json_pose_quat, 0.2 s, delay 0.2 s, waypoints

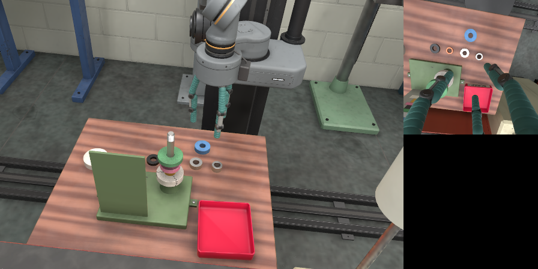R 453 -101 928, 0 1 -100, -78 63 0, 78. Base. Camera 1136 -118 1499, -74 0 -67, -7 99 8
{"arm": {"position": [0.453, -0.101, 0.928], "rotation": [0.003, -0.432, 0.902, 0.002], "gripper": 0.078}, "base": [0.000, 0.000, 0.000]}

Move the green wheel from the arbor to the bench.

{"arm": {"position": [0.478, -0.132, 0.959], "rotation": [0.000, -0.433, 0.901, 0.001]}, "base": [0.000, 0.001, 0.000]}
